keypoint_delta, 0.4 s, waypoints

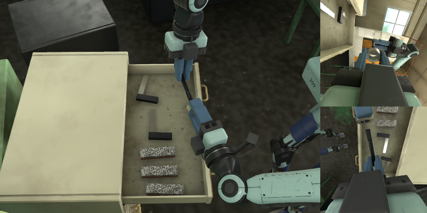R 62 686 583, -4 98 -21, -96 -9 -26, 11. L 92 695 475, -34 0 94, 0 -100 0, 39. Camera 880, 0 82 57, 100 0 0

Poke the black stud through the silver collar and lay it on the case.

R509498471489499496510501502 L500500500500510500500490500
